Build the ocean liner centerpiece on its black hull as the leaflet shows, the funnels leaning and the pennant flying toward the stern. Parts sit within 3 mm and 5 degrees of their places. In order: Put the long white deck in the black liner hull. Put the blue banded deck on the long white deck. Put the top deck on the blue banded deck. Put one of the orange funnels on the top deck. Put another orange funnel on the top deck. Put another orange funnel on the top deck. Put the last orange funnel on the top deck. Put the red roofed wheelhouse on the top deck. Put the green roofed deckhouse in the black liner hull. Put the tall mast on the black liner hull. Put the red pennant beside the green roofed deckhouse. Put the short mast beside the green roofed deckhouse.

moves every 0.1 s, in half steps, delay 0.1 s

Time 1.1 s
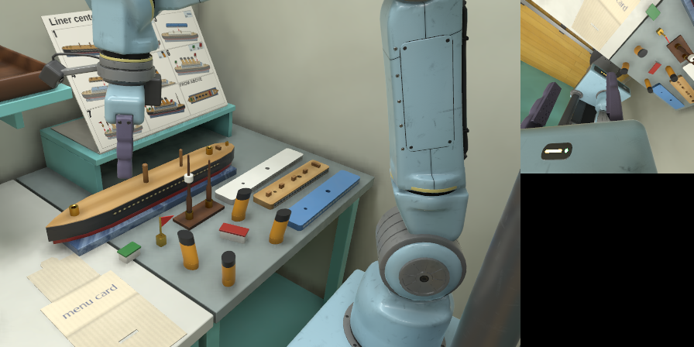C530 R460572390494599492479507598072e543504386

hold
R500504500
R500518500e500518500
R500534500e500536500
R500546500e500544500
R500552500e498542501
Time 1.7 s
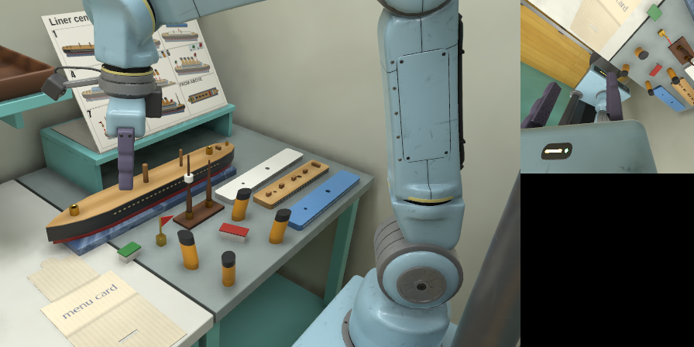C530 R460579390494599492479507598072e543511386

R500548500e498542501
R500544500e500542500
R500540500e500542500
R500540500e500542500
R500536500e502540499
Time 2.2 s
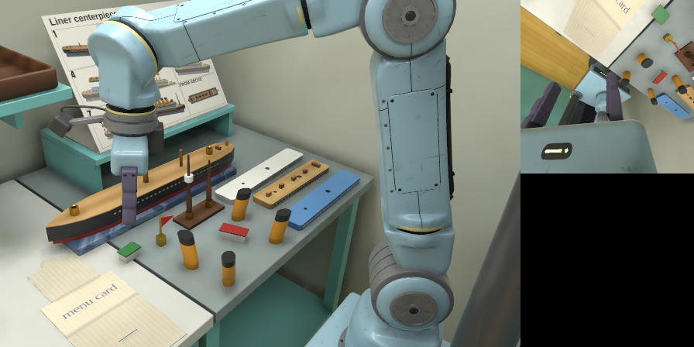C530 R460591390494599492479507598072e542522386

R500526500e502538499
hold
hold
hold
hold
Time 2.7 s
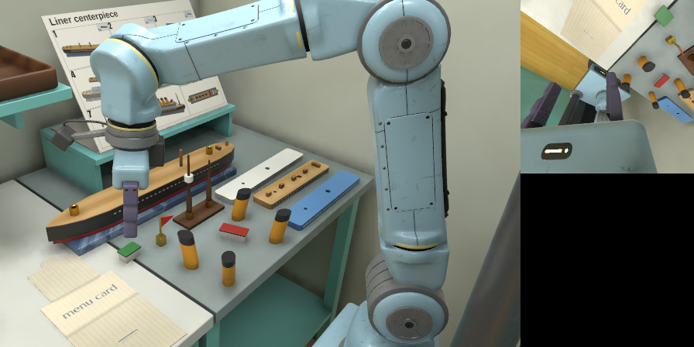C530 R460594390494599492479507598072e543527386

hold
R506504513500500500497
R512510530
R523516558
R532524580
R539528593
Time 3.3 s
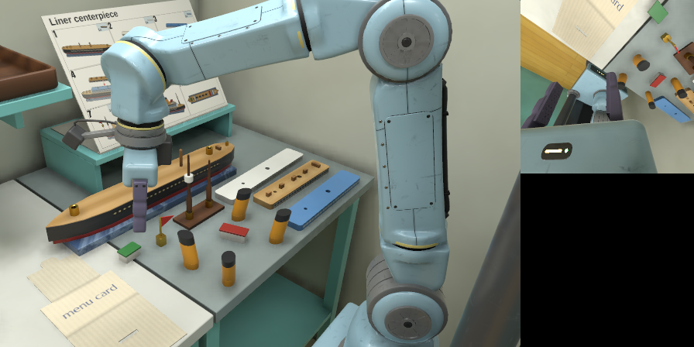C530 R464597399494599492479507597069e545527388

R539528594
R540528596501496502500
R541528598499492504500
R540528596500488506500
R538528597499482509500
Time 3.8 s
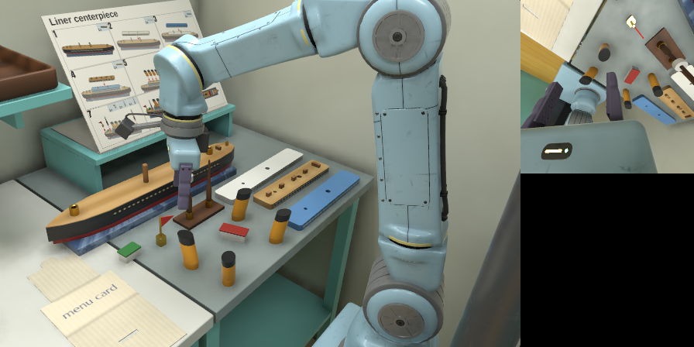C530 R475605425492599491475507596069e546527393

R538528597499480511500
R538528597499480511500
R540526596499478511500
R540526596499478511500
R540526596497480509500
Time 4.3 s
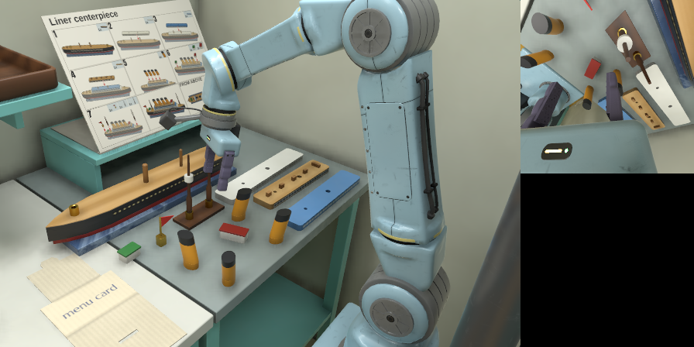C530 R486612452485598487456505589069e543529404

R537526595497480509500
R538528597497478509500
R539528594497478509500
R540528596497478509500
R540526596497480509500
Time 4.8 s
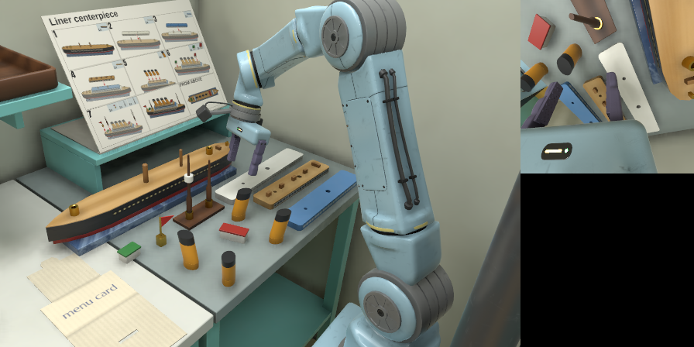C530 R497620478479596480438503579069e539537424

R540528596496480508500
R539528594496478508500
R536530591496478508500
R536530585496482508500
R526526559497486505500
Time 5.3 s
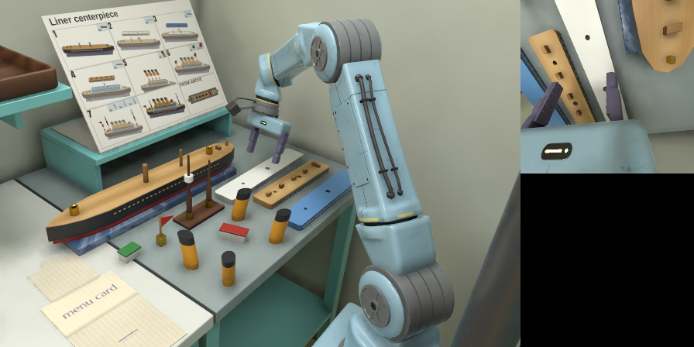C530 R507627504477593471423501564069e541551447

R516518535499492503500
R505508515
hold
R500500500
hold
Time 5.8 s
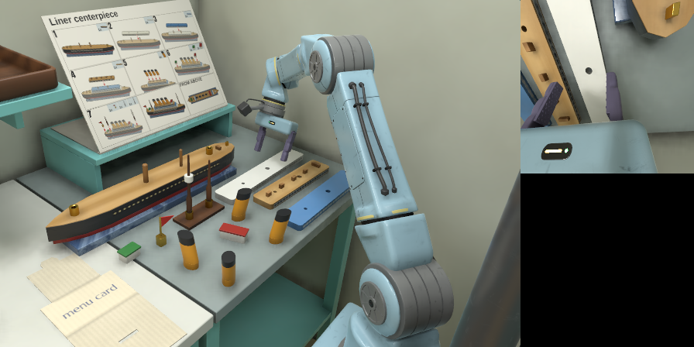C530 R510630511477592469420500560069e541555452

R500502500500498500500
R499504498
R499510496
R498520492502500499500
R496530489
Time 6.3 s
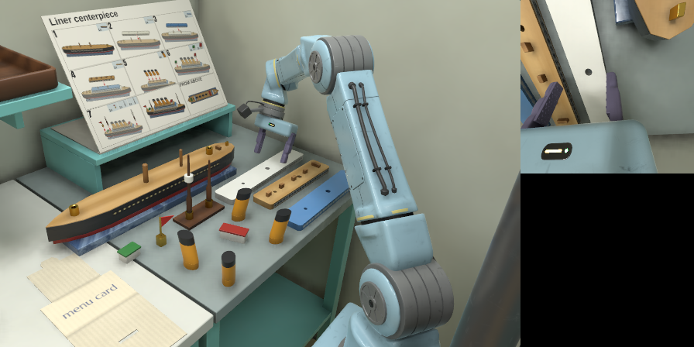C530 R510633510478593469420500560069e541555452

R494536487
R492536488
R494528489
R499518490500500500460
R501510496500500500460
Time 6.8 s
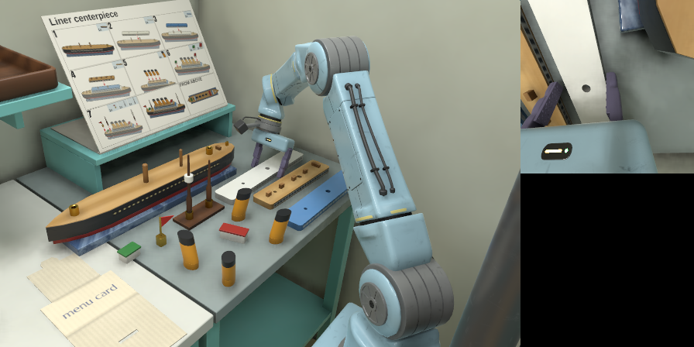C530 R509641507478593470420500560065e540556452

R501504497500500500460
R501502497502500499460
R501502497499500498490
R500502500500500500490
R501502502500500500490
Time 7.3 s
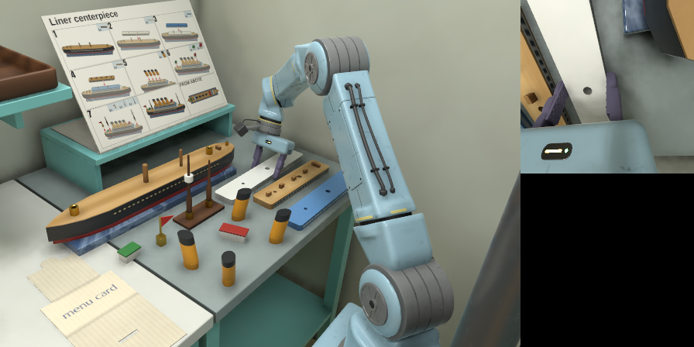C530 R509641506478593470420500560056e539556452

hold
hold
R500494500500498500500
R500486500500496500500
R499470498500486500500
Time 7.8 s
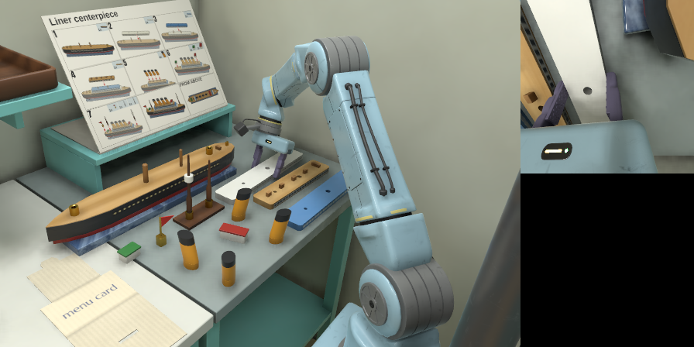C530 R509640506478593469419500558056e540556452

R499458496500472500500
R496454495500460500500
R496456493500450500500
R492460490500446500500
R489460487497446499500
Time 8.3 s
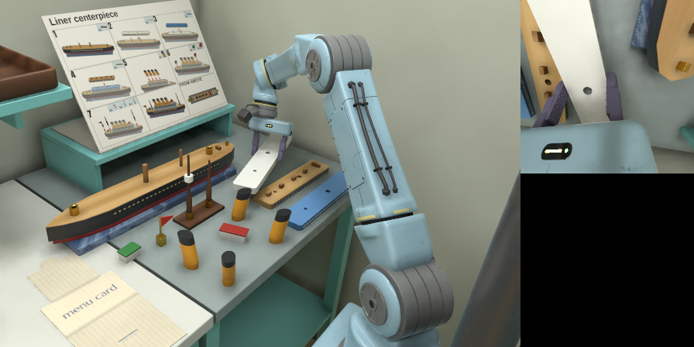C530 R508629505492593464403500523056e539555451

R486462483497446499500
R486464483500446500500
R486464482500446500500
R481466481499446498500
R479468480499446498500
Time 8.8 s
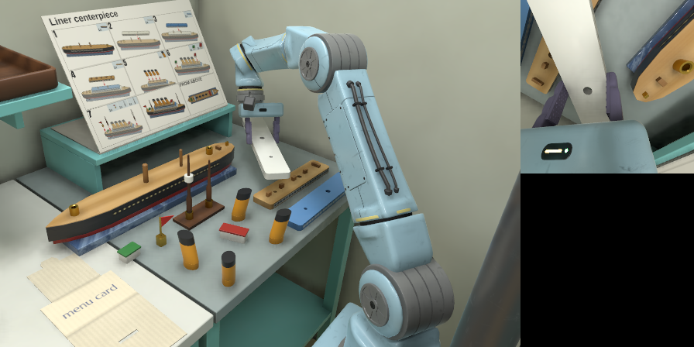C530 R504619500512592464404501471056e536554448

R480470479500446500500
R478472478500446500500
R476476478500446500500
R474476477499446498500
R475476476499446498500
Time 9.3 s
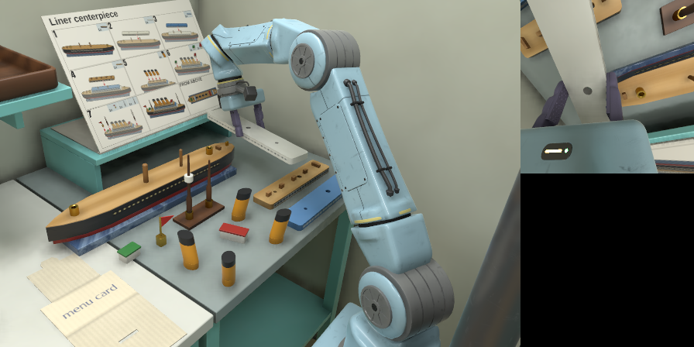C530 R498611494529592474431501427056e531551442

R474480477500446500500
R474482477500446500500
R473482475499448498500e495488478
R470482474499446498500
R469486476500446500500
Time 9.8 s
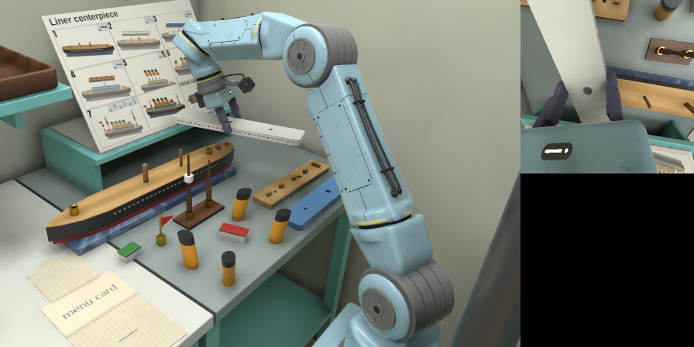C530 R490606488539592491476501403056e529548436

R469486476500446500500
R469488476500446500500
R468490473500446500500
R468490473500446500500
R466492473500446500500
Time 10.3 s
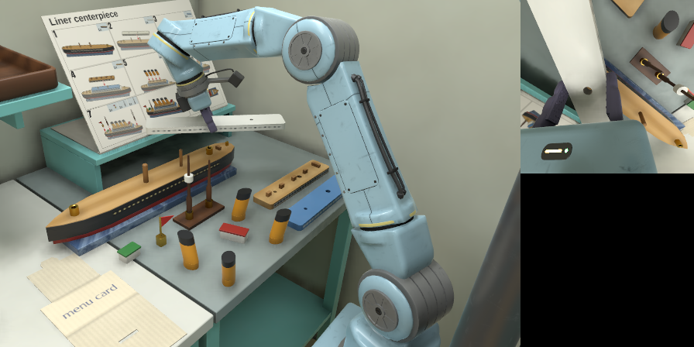C530 R481603481538592512528500404056e528543429

R467494475500448500500
R466496473500448500500
R463498470500448500500
R458500468500452500500
R448508456500464500500
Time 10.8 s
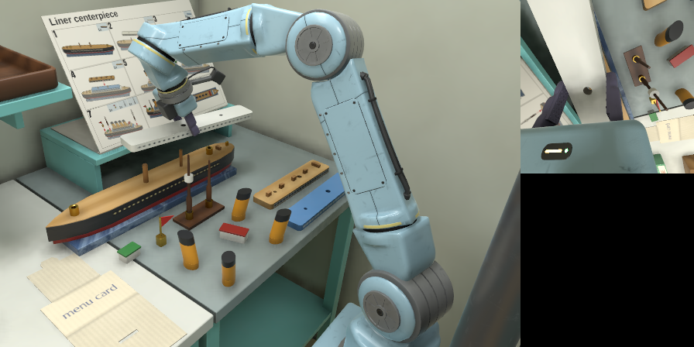C530 R471603473529592528570500429056e528540423

R441518448500480500500
R440532444500490500500e466516500
R446542450
R464540468
R482528483
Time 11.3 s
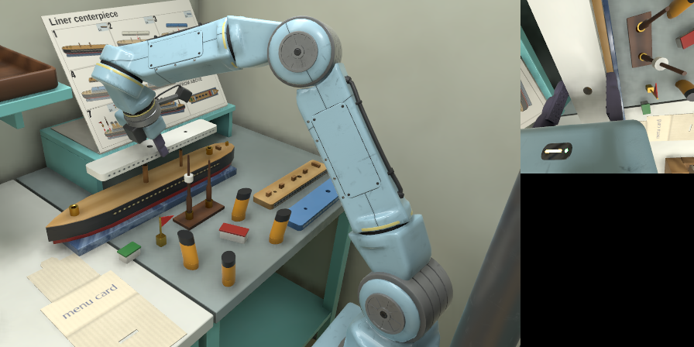C530 R457612460526591531577499436056e520544422

R496512495
R499504498
hold
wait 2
R498500501
R496502499
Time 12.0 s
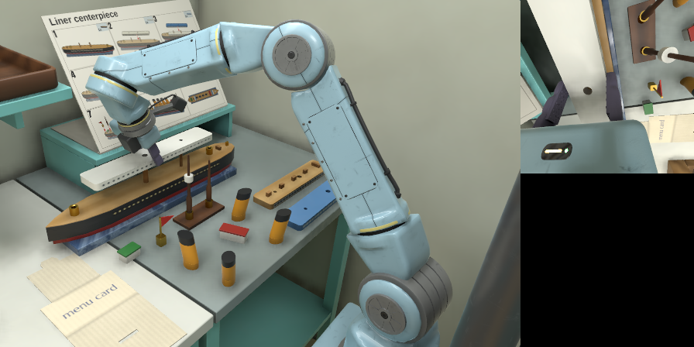C530 R456613459526592531577500436056e519545423

R497506499
R500506500
R500506500
R500506500
R500508500
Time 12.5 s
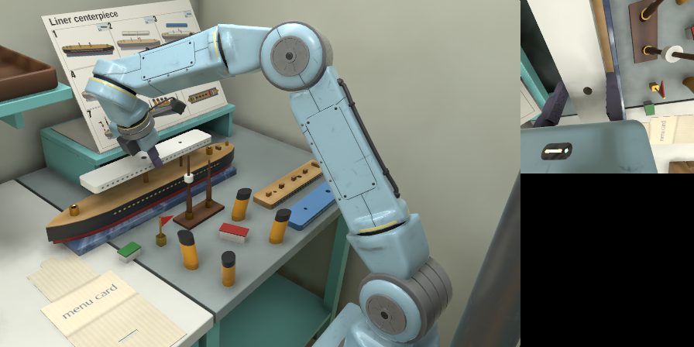C530 R456615459526592531577500436056e518546423

R500508500
R500508500
R500510500
R500510500
R500510500
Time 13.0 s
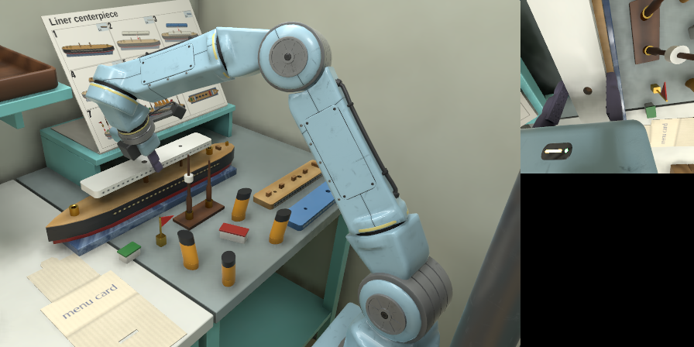C530 R456618459526592531577500436056e518546424

R500510500
R500510500
R498510501
R498510501
R500510500
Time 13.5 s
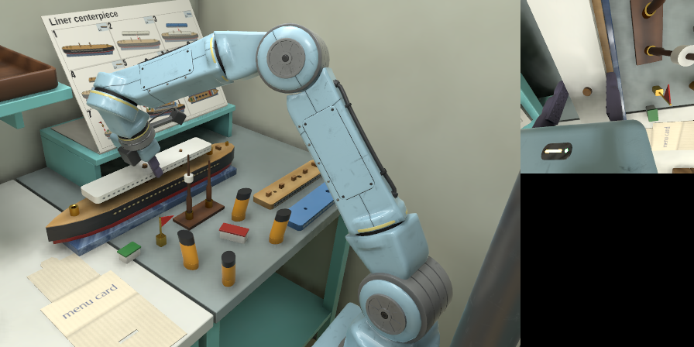C530 R456621459526592531577499436056e517547424

R500510500
R500510500
R500510500
R500510500
R500510500
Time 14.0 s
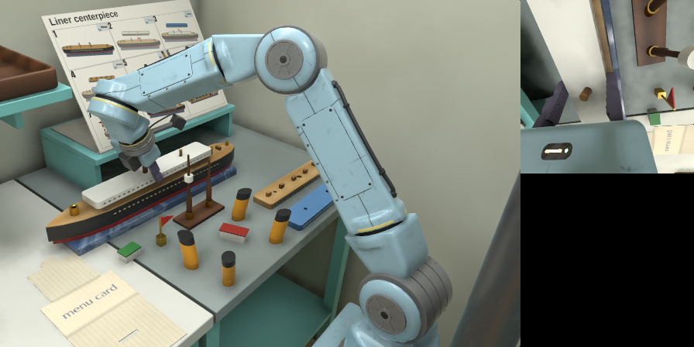C530 R456624459526592531577500436056e516548425

R500508500
R498506501
R498504501
R500506500
R500504500
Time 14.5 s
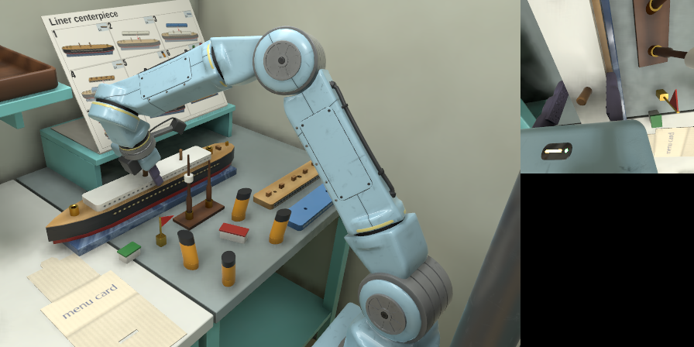C530 R456626459526592530577500436056e516548426

hold
hold
R500502500500500500510
R502502499500500500508
hold
hold
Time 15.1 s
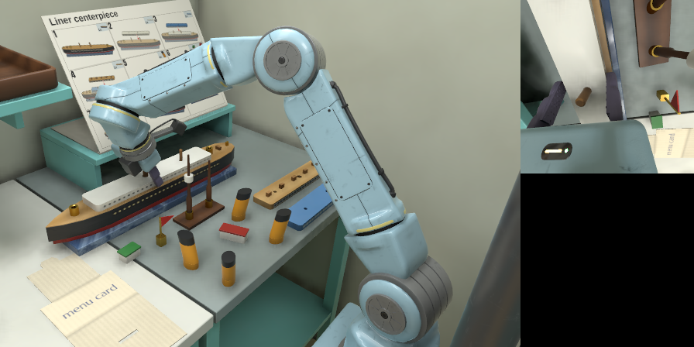C530 R456626459526592531577500436064e516548426

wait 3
R499492496
R499482492
R498466492
R502456499500498500505
R525454517
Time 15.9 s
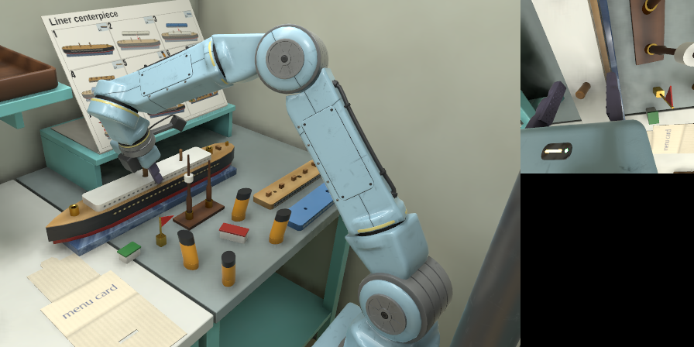C530 R456621458526592531577500436064e518546423

R549456534501500497500
R573466543
R588476545502500499500
R598486542502500499500
R602492534501498497500e569468486
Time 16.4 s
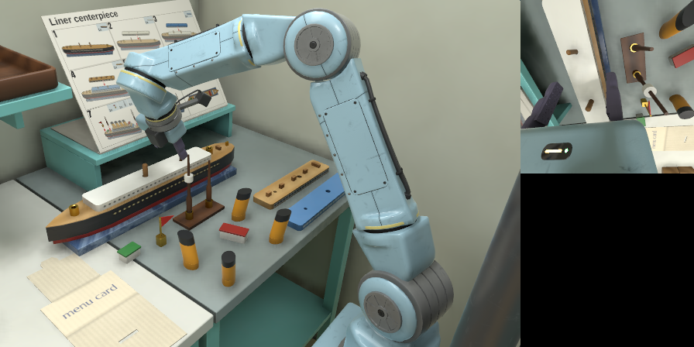C530 R473611468526591532577500437069e533537421

R604498527503498497500
R606504522
R604510514502500499500
R607512513502500499500
R608518509501500497500
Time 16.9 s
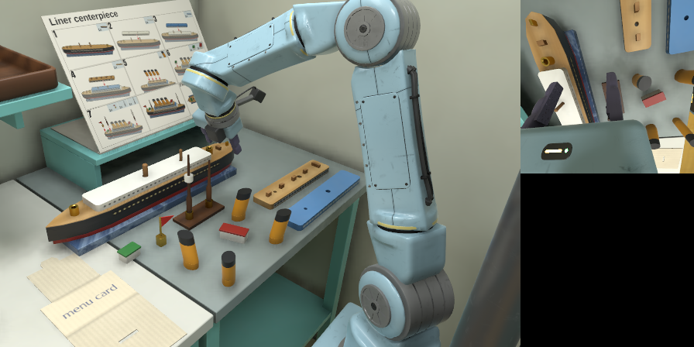C530 R502612474527590534578500437069e549530412

R604522504501500497500
R605526499504498499500
R603530494
R599534488501500497500
R599540487501500497500
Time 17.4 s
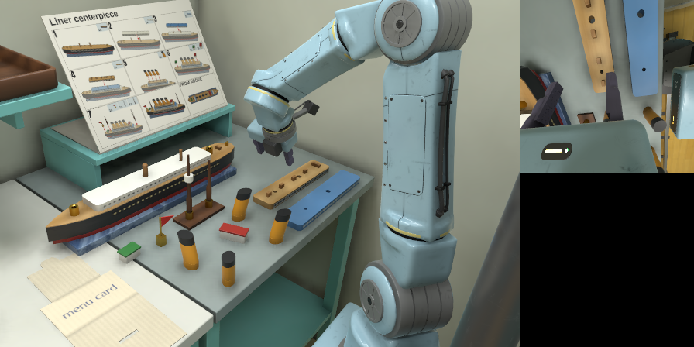C530 R531620474528589536579500438069e558526402

R593544482
R580546482502500499500
R558538485
R532524489
R513512494
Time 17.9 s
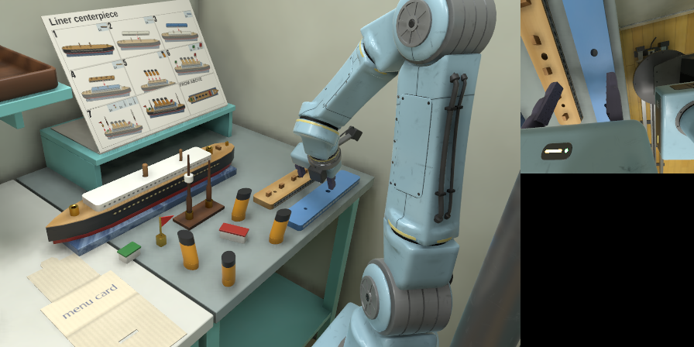C530 R552630470529588537579500438069e561526400

R504504499
hold
hold
R503502501
R504508505
R509518508
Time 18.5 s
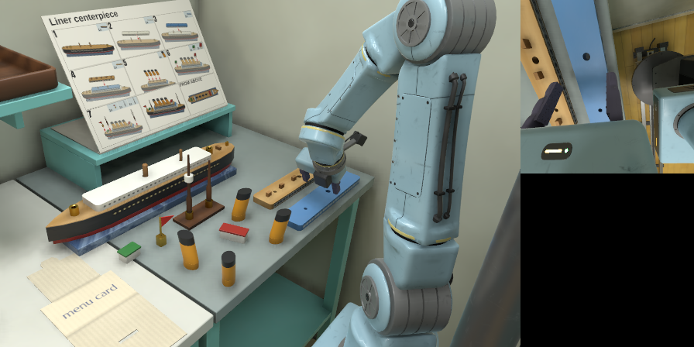C530 R553632470529588537579500438069e561526402

R510526511
R511532515
R511532513
R506524511
R501516510502498499460
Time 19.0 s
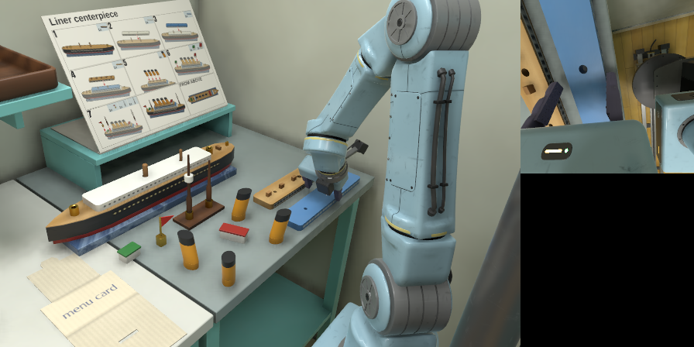C530 R556639473529588537579500438069e560528411

R500508506502498499460
R499504503500500500460
R499500503500500500460
R500500500500500500490
R500500500500500500490
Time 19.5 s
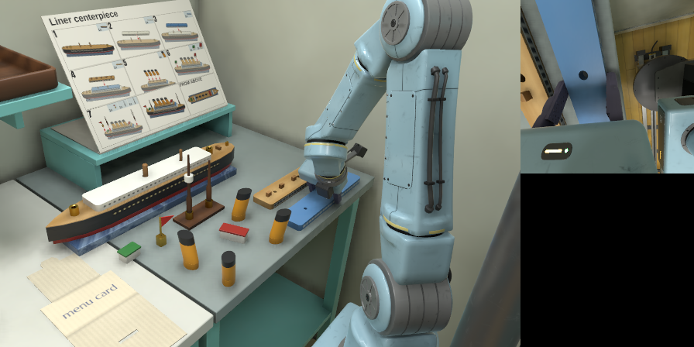C530 R556641474529588538579500439056e560529412

R500500500500500500490
hold
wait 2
R500492500500502500500
R500482500500504500500
R497462499500516500500
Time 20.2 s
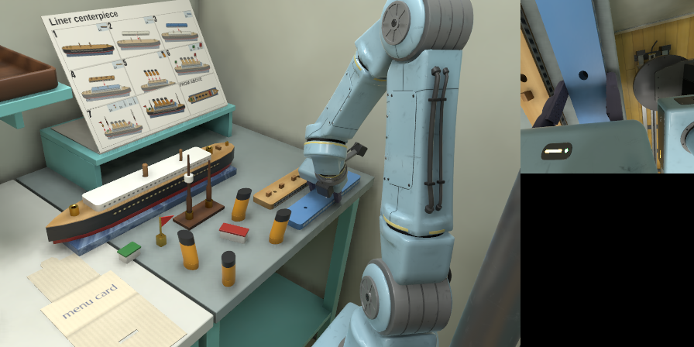C530 R556639474530588537578500438056e560528411

R493442498500528500500
R482430497500540500500
R473428496499550498500
R463430495499556498500
R454434496500556500500
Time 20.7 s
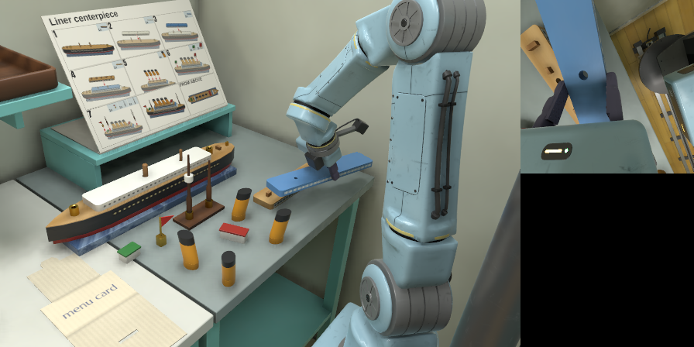C530 R550621473542588523548500412056e559527404

R446438495500556500500
R441444494499556498500
R437450495499556498500e481512540
R433456495500556500500e481516544
R431460495500556500500
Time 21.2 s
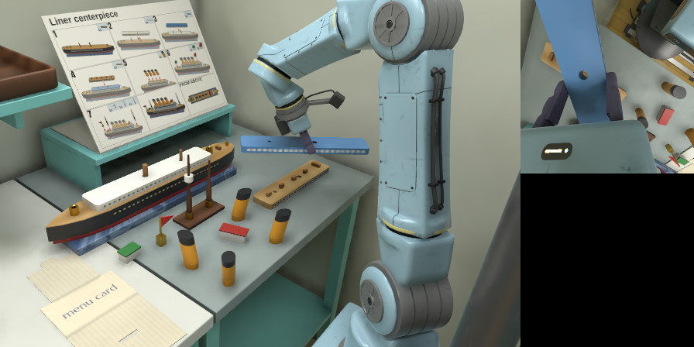C530 R534606471548588499496500400056e554529412

R427464495499556498500
R425470495499556498500
R420472495500556500500
R420476495500556500500
R418480493500556500500
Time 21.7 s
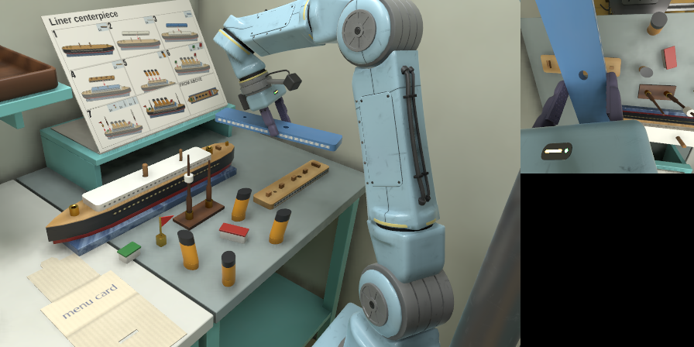C530 R513598470541588475446501416056e545535423

R416486494500556500500
R416488494500556500500
R417492496498556501500
R415496496500556500500
R415500496501554502500
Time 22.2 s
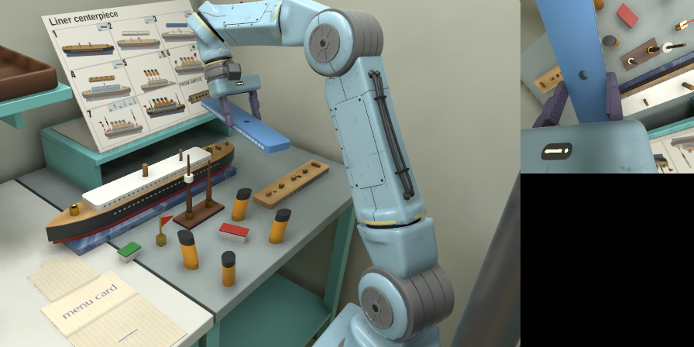C530 R489595468522588457410501456056e534542431

R415502496501554502500
R415508498500556500500
R413514499500556500500
R415518498501556502500
R418524500503556501500
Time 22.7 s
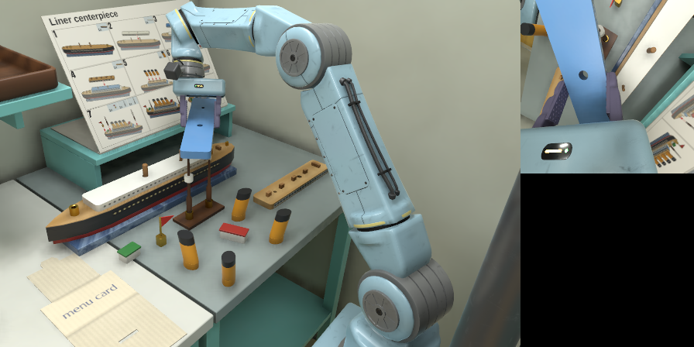C530 R466598467497588452400501507056e524548434

R422532500502556499500
R427540501500556500500
R437548502501556502500
R451552504503550501500
R470544504503538501500
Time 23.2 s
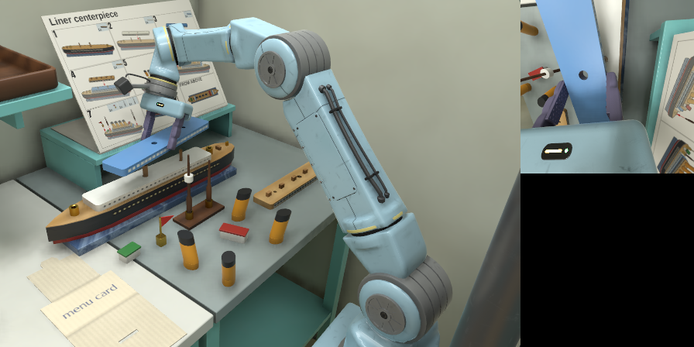C530 R447609468475588460417501555056e516551430

R486530502500524500500
R499514503500512500500
hold
hold
hold
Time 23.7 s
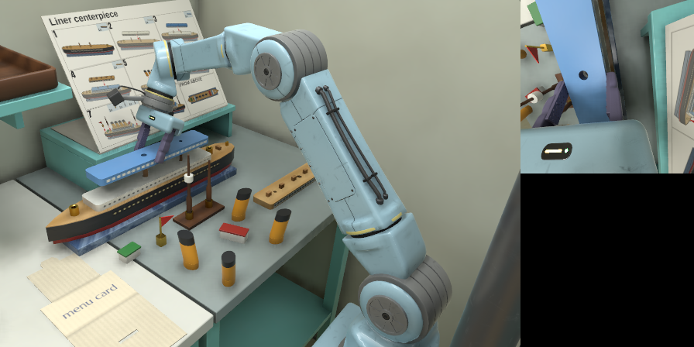C530 R445613468470588464423501564056e516550429

R500502500502498499500
hold
R500502500502498499500
hold
hold
hold
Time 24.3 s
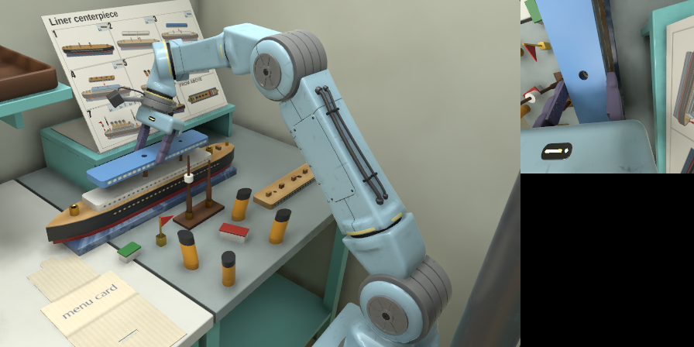C530 R445614468471589464422500563056e516550429

hold
R502502499
R502504499
R501506502
R501506502
R500508500
R499508498
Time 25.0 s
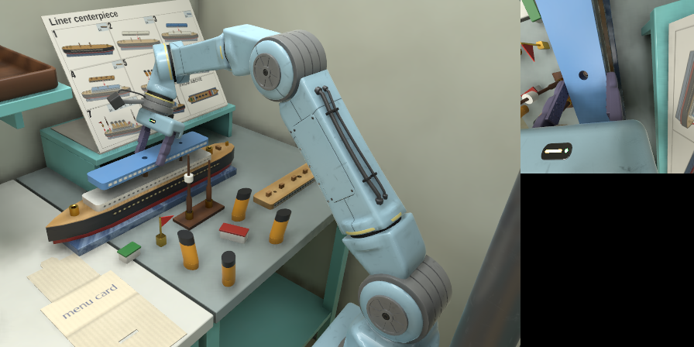C530 R445615468471589464422500563056e516551429

R500510500
R500510500
R500510500
R500510500
R502510499
